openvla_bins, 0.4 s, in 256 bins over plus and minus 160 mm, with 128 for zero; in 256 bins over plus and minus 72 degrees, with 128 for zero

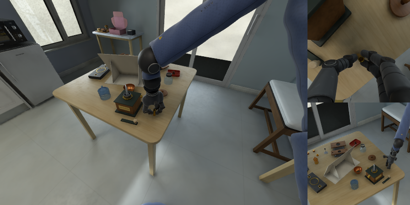R 0 53 703, 3 56 83, 93 -32 18, 7, tips 0 -15 177, 15 14 179, -15 15 178. Base. Camera 555, 0 -74 -68

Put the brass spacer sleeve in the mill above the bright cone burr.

128 128 128 128 128 128 0 128 131 127 128 125 127 128 126 128 128 128 128
